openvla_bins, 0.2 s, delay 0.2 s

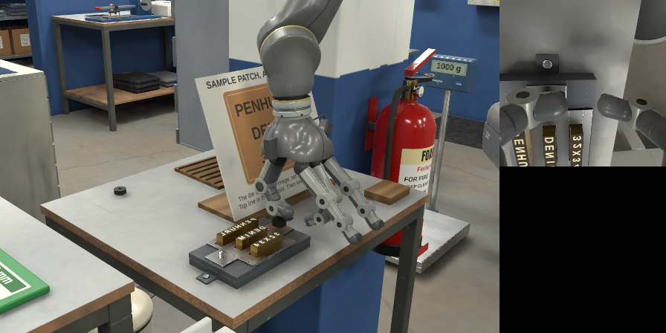R 82 89 900, 8 96 27, 73 13 -68, 25, tips 0 -25 157, 30 125 157, 0 23 160, -30 125 157. Base. Camera 446, 1 -94 -35

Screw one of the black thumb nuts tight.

120 130 124 128 128 128 46 128 128 128 128 128 128 128 128 128 128 128 128 128 128 128
